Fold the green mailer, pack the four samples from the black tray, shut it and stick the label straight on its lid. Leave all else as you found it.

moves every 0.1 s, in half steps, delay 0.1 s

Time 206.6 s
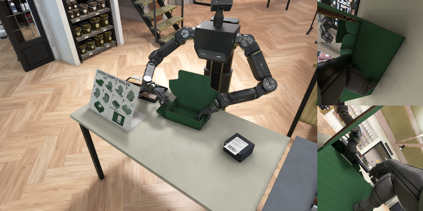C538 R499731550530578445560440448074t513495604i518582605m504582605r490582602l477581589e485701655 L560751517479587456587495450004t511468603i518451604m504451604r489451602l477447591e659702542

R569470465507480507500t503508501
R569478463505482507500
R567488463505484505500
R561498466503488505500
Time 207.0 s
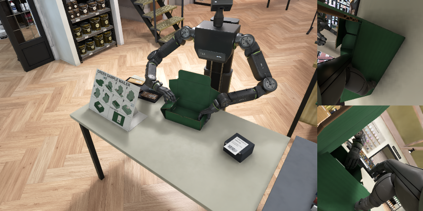C538 R509726545531581451568445452069t514500605i518582605m504582605r490582602l477581589e483699649 L560751517479587456587495450004t511468603i518451604m504451604r489451602l477447591e659702542

R554508468t502502500
R543512475502496502500t501499500e507504473
R532512481502498502500t501497500
R516508489500500500500t500496500
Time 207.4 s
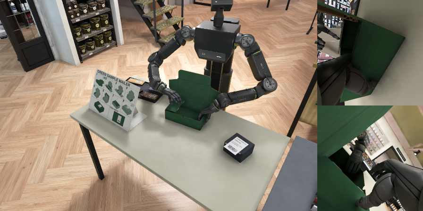C538 R517727540532582453571447455066t515503605i518582605m504582605r490582602l477581589e484700643 L560751517479587456587495450004t511468603i518451604m504451604r489451602l477447591e658702542

R500502498498502498500t500496499
R476492512495506493500t500496499
R447480526492512487500t500495499
R416476543489516480500t500495499
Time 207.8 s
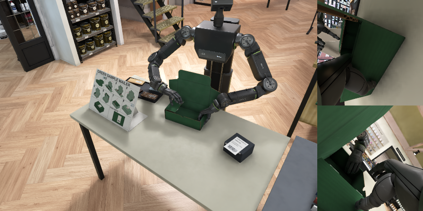C538 R517726541532582452570445454069t514500605i518582605m504582605r490582602l477581589e484700642 L560751517479587456587495450004t511467603i518451604m504451604r489451602l477447591e658702542

R391482555488520478500t500495499
R374492564488522476500
R365502569488522476500t500497500e503498569
R362514570492520476500
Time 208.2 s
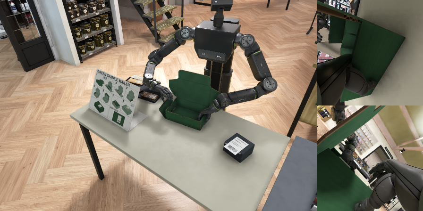C538 R501723549536574444558435451074t513496604i518582605m504582605r490582602l477581589e484700653 L560751517479587456587495450004t511468603i518451604m504451604r489451602l477447591e658702542

R364524571495518481500t500501500
R380530563498514486500
R402530551500512490500t499503500
R434522533
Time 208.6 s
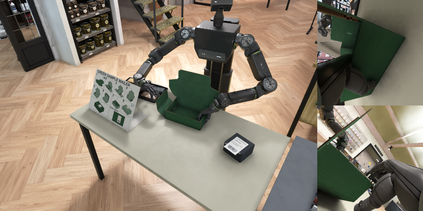C538 R481727560538569438547428449073t513496604i518582605m504582605r490582602l477581589e484700660 L560751517479587456587495450004t511468603i518451604m504451604r489451602l477447591e659702542

R462514518
R483506507502502498500
hold
hold
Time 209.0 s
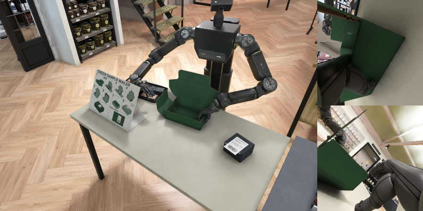C538 R475729563538568437544427448072t512497604i518582605m504582605r490582602l477581589e485700660 L560751517479587456587495450004t511468603i518451604m504451604r489451602l477447591e659702542

hold
R502504498
R505520495
R510540491500498500500
R523560484e514522474
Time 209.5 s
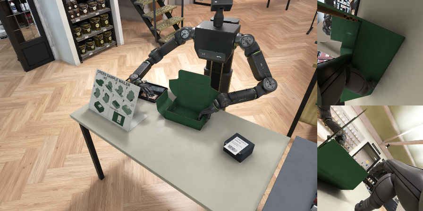C538 R475729563538568438543427447072t512497604i518582605m504582605r490582602l477581589e485700660 L560751517479587456587495450004t511468603i518451604m504451604r489451602l477447591e659702542

R539568474498496502500
R561560464495494503500
R578542456493494505500
R589520454491490505500
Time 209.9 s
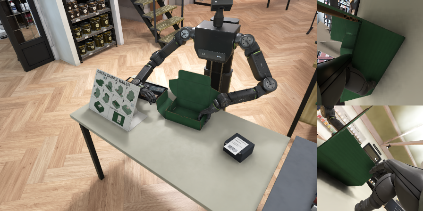C538 R480739560539567438545427449072t512497604i518582605m504582605r490582602l477581589e488705656 L560751517479587455587495450004t511468603i518451604m504451604r489451602l477447591e659702542

R590504456489488504500t500503500i500497500m500497500r500497500l500499501
R586492460490482500500t500506501i500498500m500499500r500496500
R577484462490480498500t501514501i500493501m500496500r500494500l500496501e511512471
R568476467492478499500t501523500i500488501m500494500r500495500l500497501e503504468
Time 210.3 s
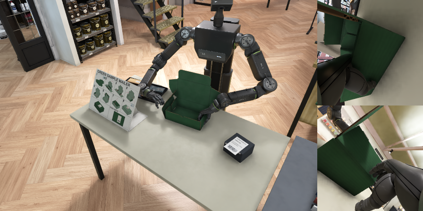C538 R493741553542565436549425456068t512499604i517580605m504580605r490580602l477580590e492709652 L560751517479587456587495450004t511468603i518451604m504451604r489451602l477447591e658702542

R560472469496478499500t502531496i500484500m500491500e497498467
R555476473500478502500t502527494i500484499m500489499e495494469
R551482472505482507500t499485500i502506499m500499500l500498501
R544490477507486509500i502512499m500503500
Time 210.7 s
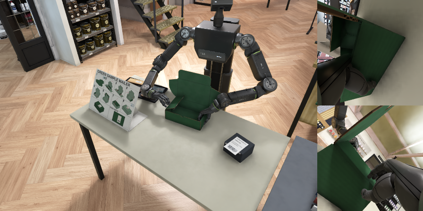C538 R503737549550562440553423464027t514529602i516565606m504572605r490575602l477577591e492709647 L560751517479587455587495450004t511468603i518451604m504451604r489451602l477447591e659702542

R534494481507490509500i502515499l500499500
R520496487t500487500i501510499l500501500
R512498492t500495500
Rl500501500
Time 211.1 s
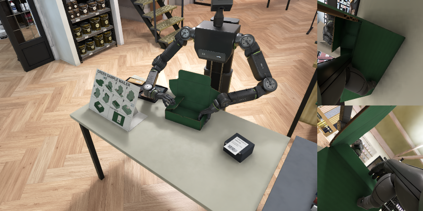C538 R509735546551566445559427466058t512505605i518577605m504574605r490575602l477576591e491708644 L560751517479587456587495450004t511468603i518451604m504451604r489451602l477447591e659702542

Ri500497501
Rt501501500i499495501r500498500l500498501
Rt501508500i499492501m500498500r500495500l500495501
hold
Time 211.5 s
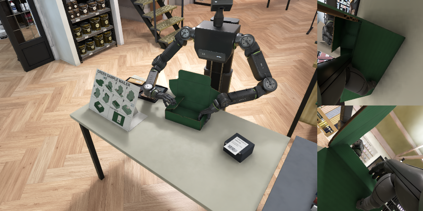C538 R509735546550567445559427466061t512503605i518578605m504575605r490575602l477576591e491708644 L560751517479587456587495450004t511468603i518451604m504451604r489451602l477447591e659702542

R503504496503500507500
R505504495506500513500
R507506493512500524500m500499500
R512510492517500533500
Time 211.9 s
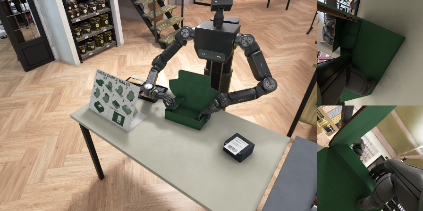C538 R509735546549569446561429465057t512505604i518576605m504573605r490570602l477572592e491708644 L560751517479587456587495450004t511468603i518451604m504451604r489451602l477447591e659702542

R512512492520502540500
R512514492521502542500
R509518493521502542500
R509522493522500540500
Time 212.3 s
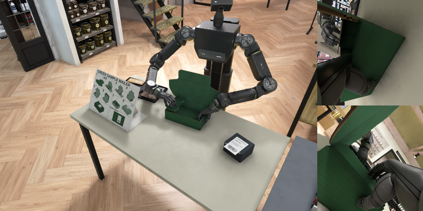C538 R510737545534582454573446458054t512507604i517574605m504573605r490570602l477572592e486703645 L560751517479587455587495450004t511468603i518451604m504451604r489451602l477447591e659702542

R507524493522500538500t501507500i500495500m500497500r500496500l500497500
R505526495520500536500i500495500m500496500l500496500
R503530494519500534500t502505500e484474477
R503532496517500531500e490480478
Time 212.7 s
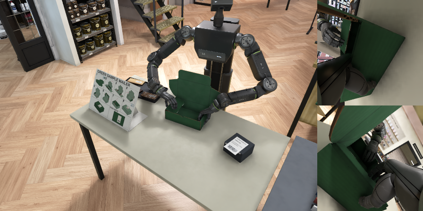C538 R510740545515592464582468453047t511511604i517570605m504570605r490568602l477569592e483698642 L560751517479587455587495450004t511468603i518451604m504451604r489451602l477447591e658702542

R500532498516500527500t503506500i500496500m500496500r500497500l500498500e493484479
R500532498514500525500t502507500m500496500r500496500l500496500
R498530500512500522500t502507500i500498500m500496500r500495500
R498532500511500520500t502508499i500497500m500496500r500495500l500496500
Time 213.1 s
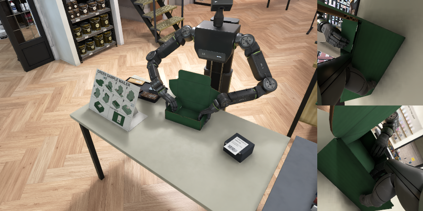C538 R510743545502596471586483451040t512514604i517565605m504567605r490565602l477567592e481695639 L560751517479587456587495450004t511468603i518451604m504451604r489451602l477447591e658702542

R498532500510500516500t502509499i500496500m500496500l500496500
R498530500508500512500t502509499i501495500m500496500r500497500
R498530502509500510500t502510499i501496500m500496500r500497500l500497500
R496528501507500509500t502511498i500495499m500496499r500497500l500497500
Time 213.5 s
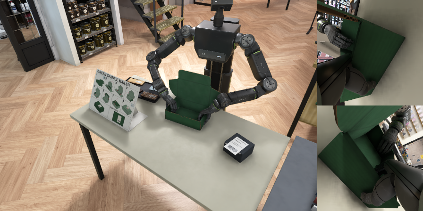C538 R509747546492597476587496451029t511519603i517560605m504562605r490560602l477561592e481695637 L560751517479587455587495450004t511468603i518451604m504451604r489451602l477447591e658702542

R496524501505500509500t503512498i500494499m500496499r500497500l500497500
Rt503512498i500494499m500496499
R496518499503500507500t503512498
R496518499503500507500t503513497i500493499m500496499r500499500l500499500
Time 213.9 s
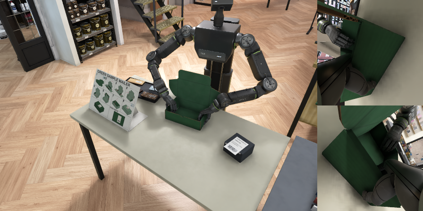C538 R508749546487597478587501450023t511523603i517558604m504558604r490557602l477558592e481695636 L560751517479587455587495450004t511467603i518451604m504451604r489451602l477447591e658702542

R496516501503500507500t503514497i500492499m500496499r500498500l500498500
R494516501503500507500t503515496m500495499
R494514501503500507500t504516496i500491498r500497499
R494514501t504516495i500489497m500494498r500496499
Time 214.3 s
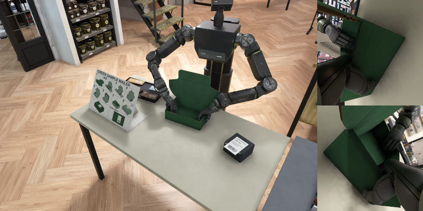C538 R508749547484596479587504450020t510525602i517558604m504558605r490556602l476556592e481694636 L560751517479587456587495450004t511467603i518451604m504451604r489451602l477447591e658702542

R494512501500500502500t504517495i500488497m500493498l500499500
R494512501496500497500t504518494i500487497m500492498
R494510501493500493500
R494510501489500490500t504519493i500486496r500495499
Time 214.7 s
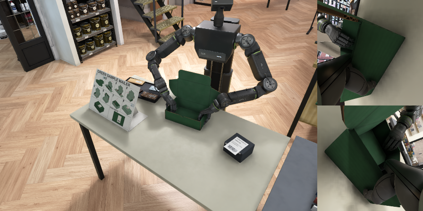C538 R507749547482596478587505450018t511527602i517558604m503557605r490556602l476555592e481694637 L560751517479587456587495450004t511467603i518451604m504451604r489451602l477447591e658702542

R494508501488500490500
R494508501487500494500t505522491i500483495m500490496r500494498l500498500
R496508501484500501500
R496510501482500511500t505523491i500482495m500488496r501493498
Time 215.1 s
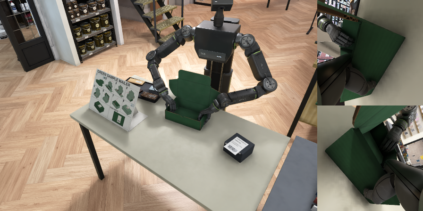C538 R507749547487595472587497451017t510528602i517558605m503557605r489556603l476555592e481695640 L560751517479587456587495450004t511467603i518451604m504451604r489451602l477447591e658702542

R498512502482500521500
R498512500481500527500t506523490i500481493m501488495r501492497
R498514500484500526500t506524489i499480493
R498514500486500520500
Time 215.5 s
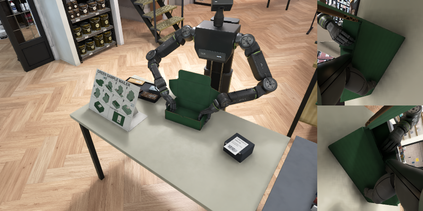C538 R507749547479591463587500451015t510530602i518557605m503557606r490555603l476553592e481695643 L560751517479587455587495450004t511467603i518451604m504451604r489451602l477447591e658702542

R496512499492500513500t506526488i499480493m500488495
Rt506527487
hold
hold
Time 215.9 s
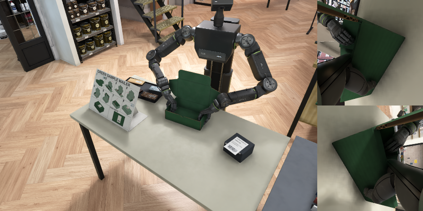C538 R507749547472586458587505451014t510530602i517557605m504556606r490554602l476553592e481696645 L560751517479587455587495450004t511467603i518451604m504451604r489451602l477447591e658702542

hold
R497510495511502498500t505521491i500484495m500490496r500496499
R497508493519502495500t502507498i500494499m500497499r500499500
R497506493528504492500t500499500i500501500m500501500r500501500l500501500
R495504491530504491500t503502501i501499500m500497499r500499500l501500500 L503528496
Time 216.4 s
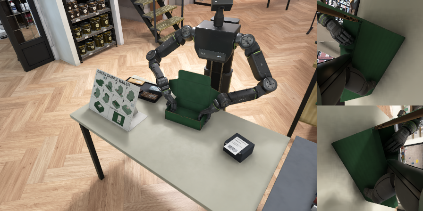C538 R507749547472588461587506451015t510529602i517557605m503556606r489554602l476553592e481696644 L560751517479587455587495450004t511467603i518451604m504451604r489451602l477447591e658702542

R495504491528502490500t504517495i500490498m500492497r500497499
R497504493522502491500t506530487i500482495m500488496r500495499
R497506495515502494500t506534481i500481493m501488495r500495498
hold
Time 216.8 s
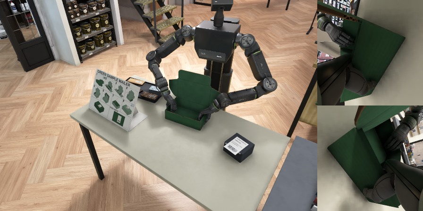C538 R507749547476594474587508451013t511529603i517556605m503555605r489553602l477553592e481695638 L560751517479587455587495450004t511467603i518451604m504451604r489451602l477447591e658702542

Rt506532482m501489496r501496499l500499500
R501504496502500498500m500490496
R501504496499500494500
R500506498496500489500i499484494
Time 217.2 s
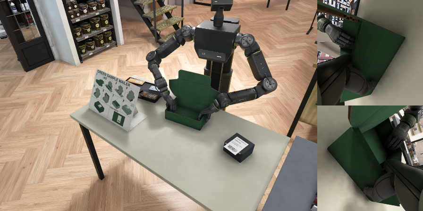C538 R507749547477595477587509451010t511531603i518554604m504554605r490552602l477553592e481695637 L560751517479587455587495450004t511467603i518451604m504451604r489451602l477447591e658702542

R498504498492500485500
R498504498491500482500
R498504498489500480500
R498502498491500480500
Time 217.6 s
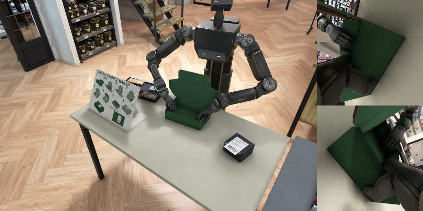C538 R506749547483595474587502451010t511532602i518554604m504554605r490553602l477552592e481695639 L560751517479587455587495450004t511468603i518451604m504451604r489451602l477447591e658702542

hold
R501502496495500491500t506530483r500494498l500499499
hold
Rm500489495l500497499
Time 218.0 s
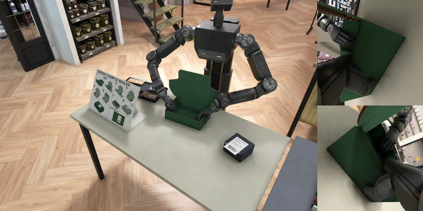C538 R506749547491595470587493451009t511533602i518554605m504554606r490554602l477553592e481696641 L560751517479587455587495450004t511467603i518451604m504451604r489451602l477447591e658702542

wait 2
R501500496500500500500
hold
Ri498484493l502497499
hold
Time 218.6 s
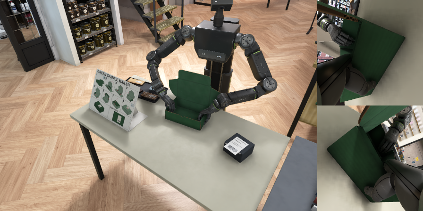C538 R506749547491595469587492452009t511533602i518554605m503554606r490553602l477553592e481696641 L560751517479587455587495450004t511467603i518451604m504451604r489451602l477447591e658702542

R503502496502500500500t503519491i499490496m501493497r500496499l501498500
R503502494505502507500t501503499i501498500m500499500r500499500l499500500
R505504493508502513500t500499500i502501500m500501500r500501500l499501500
R505504493511502518500t500499500i501501500m500501500r500502500l500502500
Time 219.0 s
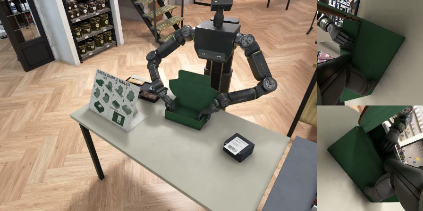C538 R506749548490595470587494452010t510532602i517555605m503555606r490554603l477553592e481696641 L560751517479587455587495450004t511467603i518451604m504451604r489451602l477447591e658702542

R503504492511502518500t503507499i500496499m500495498r500498499l500499500
R503506494510502516500t505522492i499488497m500491497r500497499
R503504494508500513500t507534482i499481493m501487495r500495498
Rt506534481i499482493r500495499l501498500
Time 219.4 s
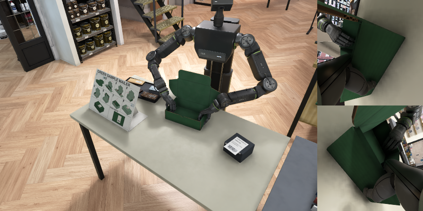C538 R507749547481595475587505451012t511530603i518555605m503554605r490553602l476553592e481695638 L560751517479587455587495450004t511467603i518451604m504451604r489451602l477447591e658702542

Rl501498500
hold
R505502495500500498500i500486494r501496499l500498500
R503502496497500491500
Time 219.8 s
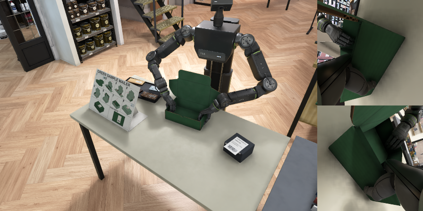C538 R506749547477595477587509451006t512533603i517552604m504552605r489551602l477551592e481695637 L560751517479587455587495450004t511468603i518451604m504451604r489451602l477447591e658702542

R503502496494500487500m500492496
R503502496491500482500
R503502496489500480500t505531481l500501500
R503500496489500480500
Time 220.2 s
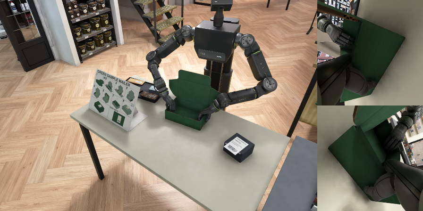C538 R506749547482595475587504451006t512533602i518551604m504552605r490551602l477550592e481695639 L560751517479587455587495450004t511468603i518451604m504451604r489451602l477447591e658702542

R503500496491502482500
R503500496r500495498l501498499
Rl501497499
Rt506529482l501496499
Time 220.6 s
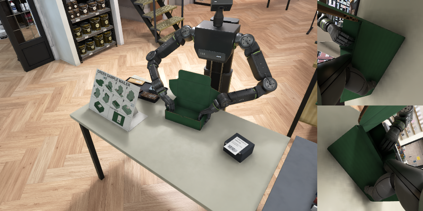C538 R506749548490595470587493451005t511534602i518551604m504552605r490552602l477552592e481696641 L560751517479587455587495450004t511468603i518451604m504451604r489451602l477447591e659702542

hold
hold
R507502495495500507500
R507504497489500514500
R507504497484500522500m500492497l501496499
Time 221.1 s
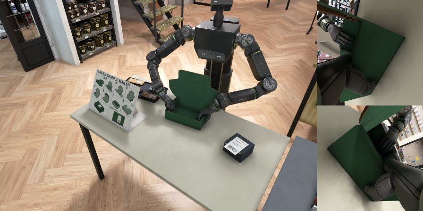C538 R506749547490595469587493451004t511534602i518551604m504552605r490552602l477552592e481696642 L560751517479587455587495450004t511468603i518451604m504451604r489451602l477447591e659702542

R507506497484500526500
R507506497483500528500i499486495r501494498l502496499
R506508499484500526500t505528483
R506508499486500520500l502497499
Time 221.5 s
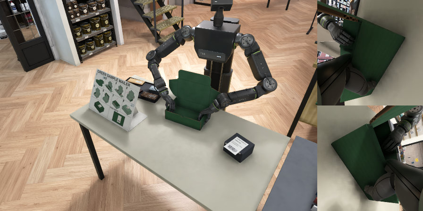C538 R506750548478590462587501451004t511535602i518551604m504552605r490551602l477551592e481696644 L560751517479587455587495450004t511468603i518451604m504451604r489451602l477447591e658702542

hold
hold
hold
hold
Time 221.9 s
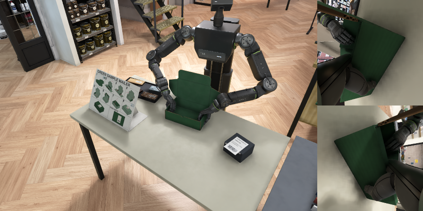C538 R506750548472587459587505451004t512535602i519551604m504551606r490551602l478550591e481696645 L560751517479587455587495450004t511468603i518451604m504451604r489451602l477447591e658702542

hold
R505510497t503522488i498490496m499494497l501499500
R505516497t502516493i498494498m499496498r500496498
R505522497t501512496i499496499m499498499
R503526496t501510497i500498500m500499499r500497499
R503528496t503508498m500498499r500499500l499501500
R502530498t503506498i500499499
